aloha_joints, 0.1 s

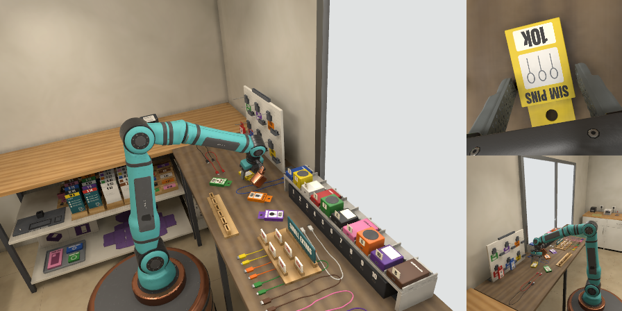R joints -4 3 114 26 67 74, 632 128 818, -6 40 -91, 99 15 0, 66. Camera 97 -1264 1759, 28 83 -48, 92 -37 -11
[-0.065, 0.048, 1.992, 0.457, 1.175, 1.285, 0.60]

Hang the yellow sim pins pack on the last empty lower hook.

[-0.069, 0.050, 1.988, 0.445, 1.180, 1.297, 0.56]
